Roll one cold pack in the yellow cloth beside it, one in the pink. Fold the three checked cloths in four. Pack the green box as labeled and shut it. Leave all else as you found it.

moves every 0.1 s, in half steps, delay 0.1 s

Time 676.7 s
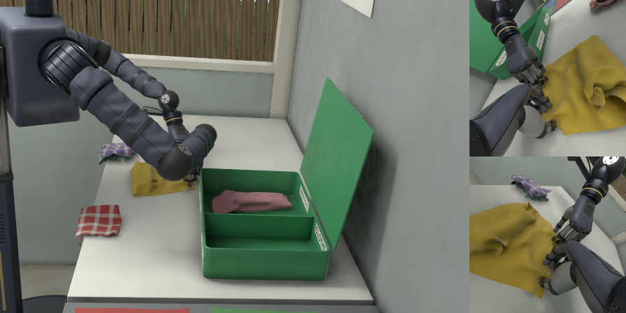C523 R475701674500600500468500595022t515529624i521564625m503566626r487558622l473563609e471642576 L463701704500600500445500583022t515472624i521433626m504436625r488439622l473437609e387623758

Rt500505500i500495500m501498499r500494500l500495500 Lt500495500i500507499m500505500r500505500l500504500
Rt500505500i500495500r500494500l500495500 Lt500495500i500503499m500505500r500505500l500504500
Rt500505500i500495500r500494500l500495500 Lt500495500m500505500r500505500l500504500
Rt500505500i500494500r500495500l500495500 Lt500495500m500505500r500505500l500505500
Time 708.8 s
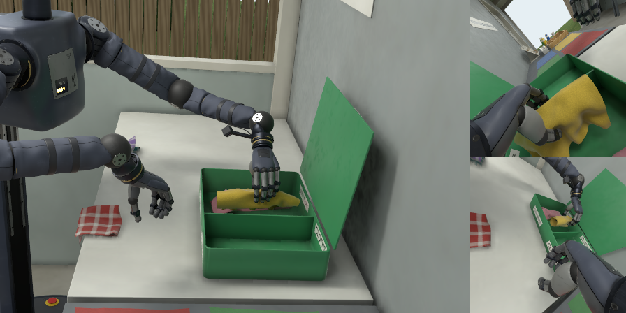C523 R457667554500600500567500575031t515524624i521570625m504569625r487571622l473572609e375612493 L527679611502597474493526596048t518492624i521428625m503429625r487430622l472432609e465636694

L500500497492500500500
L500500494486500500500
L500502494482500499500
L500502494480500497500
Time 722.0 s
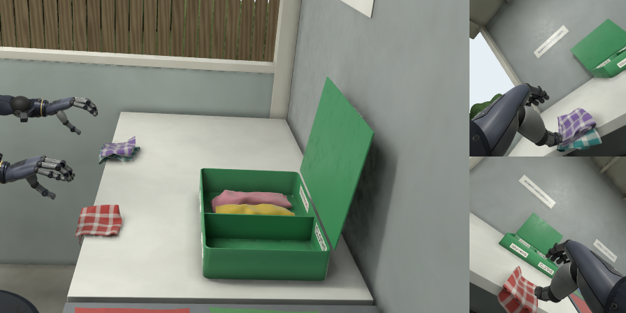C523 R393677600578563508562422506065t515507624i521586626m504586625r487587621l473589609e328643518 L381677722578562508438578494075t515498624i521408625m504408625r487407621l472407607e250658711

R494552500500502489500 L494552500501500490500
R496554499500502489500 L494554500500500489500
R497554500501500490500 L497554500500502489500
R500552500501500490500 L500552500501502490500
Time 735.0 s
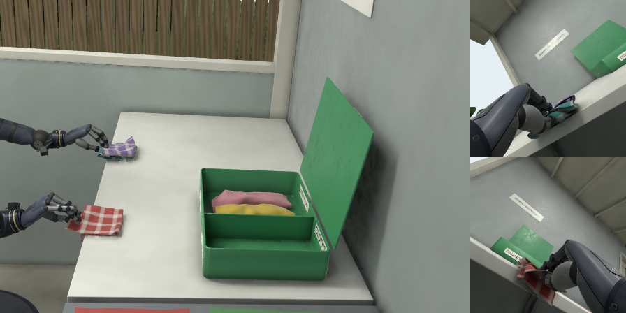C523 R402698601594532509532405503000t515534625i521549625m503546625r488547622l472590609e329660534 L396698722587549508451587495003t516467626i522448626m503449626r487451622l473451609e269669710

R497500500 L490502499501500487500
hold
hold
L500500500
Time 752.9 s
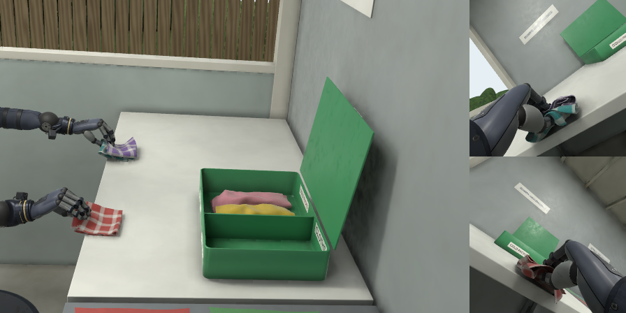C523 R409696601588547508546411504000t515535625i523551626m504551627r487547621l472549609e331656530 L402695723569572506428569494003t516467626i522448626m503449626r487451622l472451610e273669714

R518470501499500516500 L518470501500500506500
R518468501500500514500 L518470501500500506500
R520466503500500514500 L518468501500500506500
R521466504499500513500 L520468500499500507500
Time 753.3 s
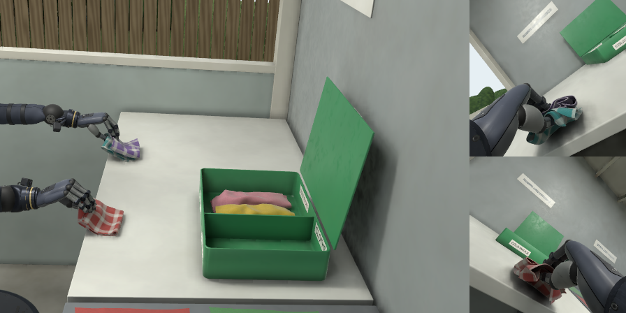C523 R413690602582556507556417505000t515535625i523551626m504551627r487547621l472549609e333653527 L406689723566575506426566494003t516467626i522448626m503449626r487451622l472451610e277670716

R523464506499500513500e523484489 L521466501
R524462507499500513500 L523466500500500506500
R524460507499500513500 L523464500499500507500
R525460508499500513500t502523492 L521462499499500507500
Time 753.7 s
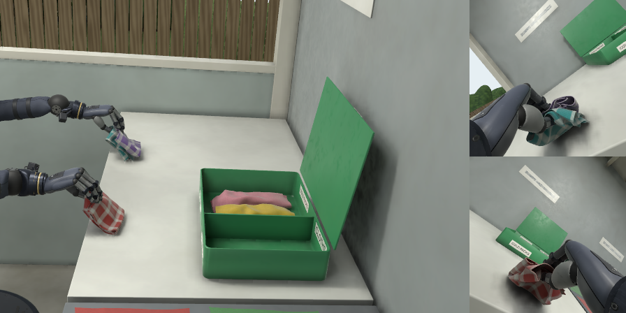C523 R418683603576564507564423506000t515535625i523551626m504551627r487547621l472549609e337650525 L410682723563578506423563493003t516467626i522448626m503449626r487451622l472451610e282671718

R524460510499500513500 L518460499500500506500
R527458510499500513500 L518460499500500506500
R527456510500498511500 L518458499500500506500
R528454511500496511500 L517456497500500506500
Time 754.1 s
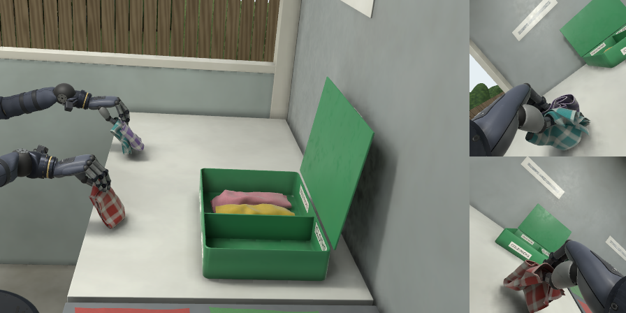C523 R423674605570571506571430507000t515536625i523551626m504551627r487547621l472549609e342648525 L414674723559581505420559493003t516467626i522448626m503449626r487451622l472451610e290671720

R528454514499496510500 L517454497500500506500
R528454517499496510500e542486508 L517454497499500504500
R528452520499496510500e545484511 L514454497499500504500
R528450520499496510500e547486516 L513452496500500506500
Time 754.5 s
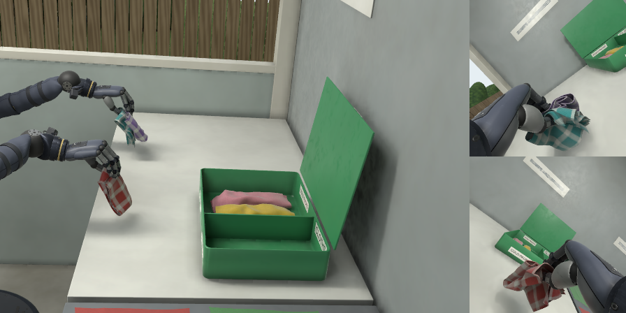C523 R429665608564577508576436509000t515536625i523551626m504551627r487547621l472549609e350646526 L418665722556583505418556493003t516467626i522448626m503449626r487451622l472451610e298671723

R530448521499496510500 L514448494500500506500
R531448523500496511500 L514448494500500506500
R531448523500498511500 L513450496500500506500
R528452520499498510500 L511454497499500504500
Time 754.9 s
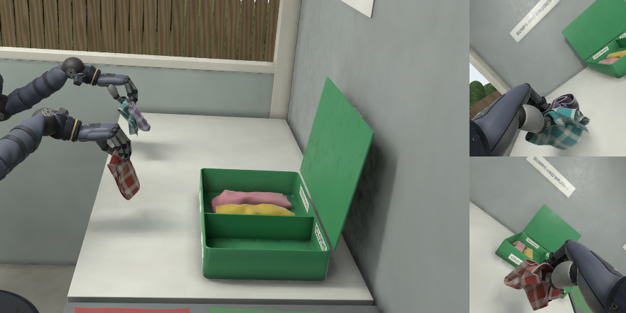C523 R435654613557581509581442512000t515536625i523551626m504551627r487547621l472549609e360643530 L421654721552585505415553492003t516467626i522448626m503449626r487451622l472451610e308670726

R521464518499498507500 L508462497499500504500
R516474513499498504500 L504474496
R507484507 L500486497
hold
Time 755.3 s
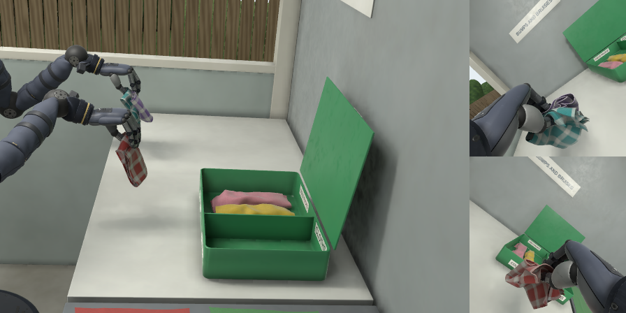C523 R440647616552585508584447514000t515536625i523551626m504551627r487547621l472549609e368641535 L423647721550587505414550492003t516467626i522448626m503449626r487451622l472451610e316667728

L500498500
hold
hold
hold
hold
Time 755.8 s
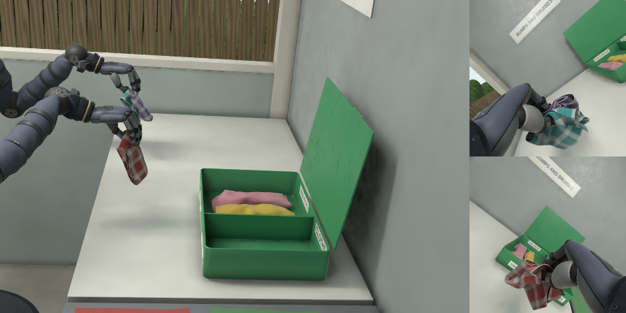C523 R440646617552585508584447514000t515536625i523551626m504551627r487547621l472549609e368641535 L423646721550587505414550492003t516467626i522448626m503449626r487451622l472451610e317667728

hold
hold
hold
hold
hold
R500500500
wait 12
B501500497
B504500489
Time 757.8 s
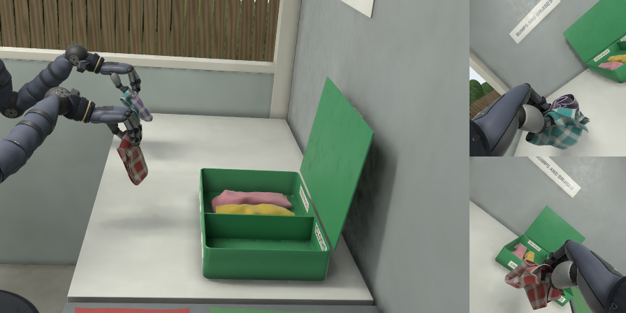C523 R440646617552585508584447514000t515536625i523551626m504551627r487547621l472549609e368641535 L423646720550587505414550492003t516467626i522448626m503449626r487451622l472451610e317667728

B508500477
R503502497 B512500465
B516499454
R501502496 L503500497 B520499444
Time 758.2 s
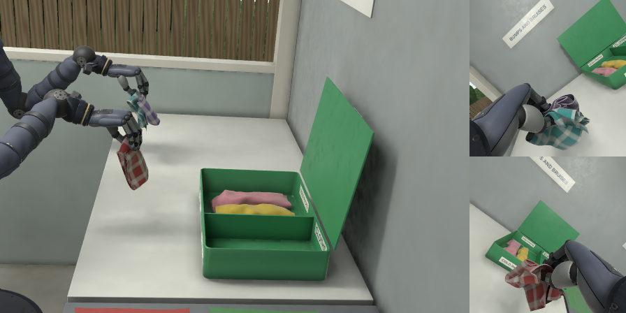C523 R442646606553585504584447507000t515536625i523551626m504551627r487547621l472549609e365641531 L432646711550586501414550499003t516467626i522448626m503449626r487451622l472451610e325667727

L501500496 B522499437
R500500497 B524498431
B526498425
L500498497 B528498422
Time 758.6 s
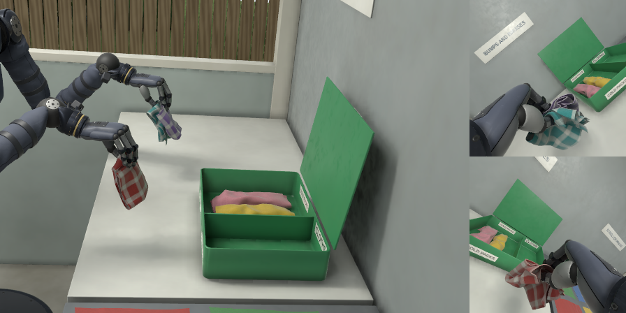C523 R443646578553585494584447491000t515536625i523551626m504551627r487547621l472549609e354641520 L454646683549587491415550516003t516467626i522448626m503449626r487451622l472451610e351667720

B528498421
B528498420
B528498423
R497498500 B526498427
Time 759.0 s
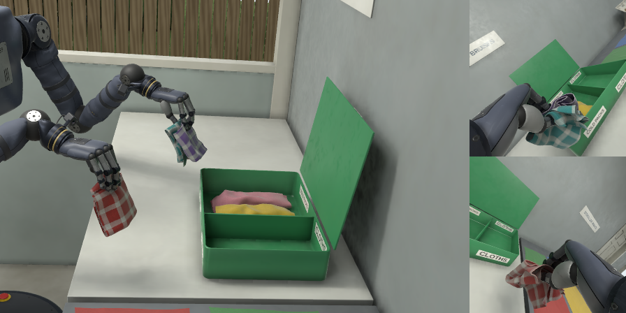C523 R437646546550585482580447471000t515536625i523551626m504551627r487547621l472549609e337641510 L473646645546587480421550535003t516467626i522448626m503449626r487451622l472451610e381667705

B524498432
B522498438
B519499447
B515499457
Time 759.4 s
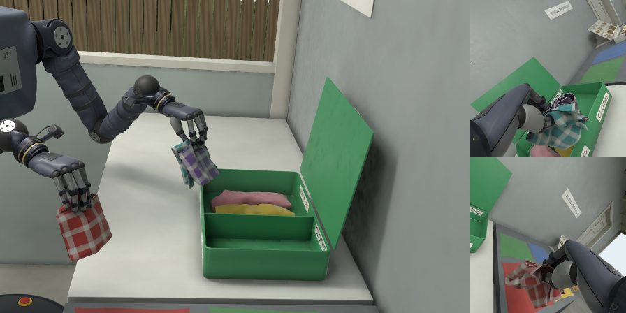C523 R427646520545585472573447456000t514536625i523551626m504551627r487547621l472549609e321641505 L482646610541587471429550550003t516467626i522448626m503449626r487451622l472451610e404667686

R500498503 L499498504 B512499468
B508499478
R501498504 B504500490
L500500506 B504500504
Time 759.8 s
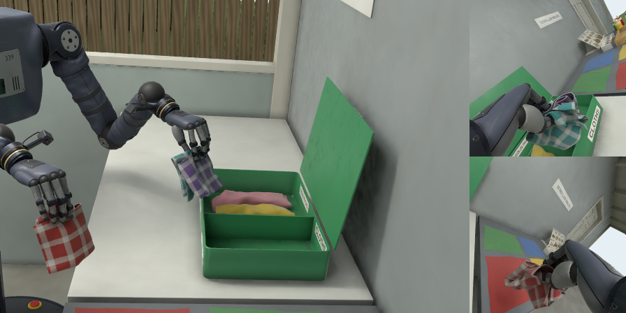C523 R421646509543585469569447450000t514536625i523551626m504551627r487547621l472549609e313641503 L483646594538587468434550556003t516467626i522448626m503449626r487451622l472451610e414667675

B512500520
B522500536
R510504499 L507504499 B532501551
L510506499 B539502564
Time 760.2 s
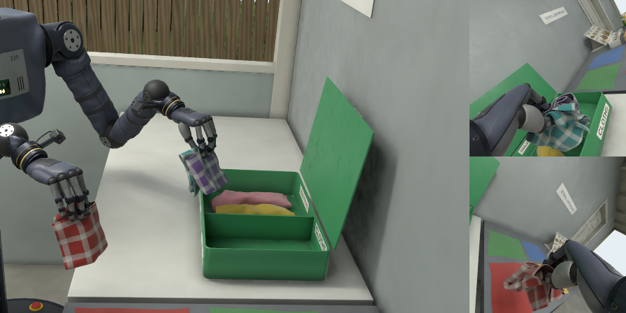C523 R433645513545584471571446455000t514536625i523551626m504551627r487547621l472549609e323641500 L489645602541586470430550551003t516467626i522448626m503449626r487451622l472451610e416667677

R507502501 B544503572
B546503574
L499498504 B545503572
B541503566
